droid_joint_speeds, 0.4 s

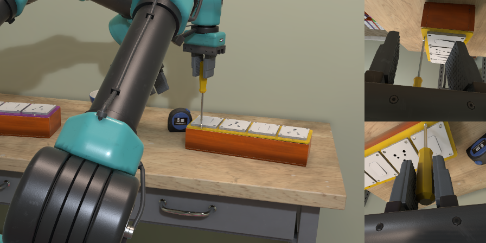R joints -26 61 53 -19 76 34, 764 20 217, 1 0 -100, 4 100 0, 20. L joints -4 54 62 13 67 -91, 761 163 147, -4 -53 -85, 100 -2 -4, 57. Camera -400 -595 506, 82 48 -31, 51 -86 3

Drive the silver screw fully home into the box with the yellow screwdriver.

[-0.01, 0.01, -0.06, 0.01, 0.06, -0.88, 1.00, 0.00, 0.00, 0.00, 0.00, 0.00, 0.00, 0.40]
